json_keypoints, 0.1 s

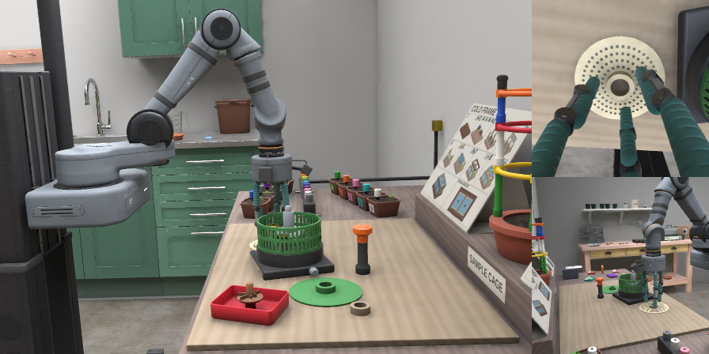R 470 144 46, 0 0 -100, 74 -68 0, 54. Base. Camera 514 -1223 439, -4 98 -18, 100 4 -4
{"arm": {"points": [470.4, 145.0, 165.9, 443.1, 169.5, 45.8, 497.7, 119.4, 46.0]}, "base": [0.0, 0.0, 0.000]}

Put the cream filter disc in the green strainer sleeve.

{"arm": {"points": [469.6, 144.6, 151.9, 449.5, 162.4, 31.9, 489.4, 125.8, 32.0]}, "base": [0.0, -0.1, 0.000]}
